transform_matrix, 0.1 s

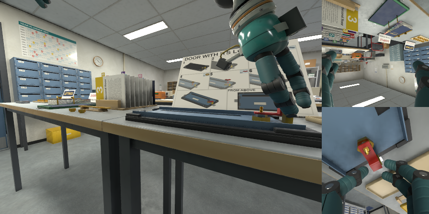R 445 -12 48, 9 -38 -92, 92 -31 22, 24, tips 0 -20 145, 12 23 146, -12 18 146. L 206 578 335, 65 58 -50, -63 78 8, 126, tips 0 75 145, 12 -74 147, -12 -74 147. Base. Camera 166 54 60, 81 58 -9, 58 -81 0
right matrix: 0.369 0.925 0.094 0.445 0.872 -0.310 -0.380 -0.012 -0.323 0.222 -0.920 0.048; gripper: 0.024; thumb: 0.000 -0.020 0.145; index: 0.012 0.023 0.146; middle: -0.012 0.018 0.146
left matrix: -0.430 -0.627 0.650 0.206 -0.260 0.775 0.576 0.578 -0.865 0.079 -0.496 0.335; gripper: 0.126; thumb: 0.000 0.075 0.145; index: 0.012 -0.074 0.147; middle: -0.012 -0.074 0.147
base: 0.000 0.000 0.000

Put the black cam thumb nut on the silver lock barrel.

right matrix: 0.370 0.924 0.095 0.446 0.874 -0.311 -0.375 -0.013 -0.317 0.221 -0.922 0.055; gripper: 0.023; thumb: 0.000 -0.021 0.145; index: 0.012 0.021 0.146; middle: -0.012 0.019 0.146
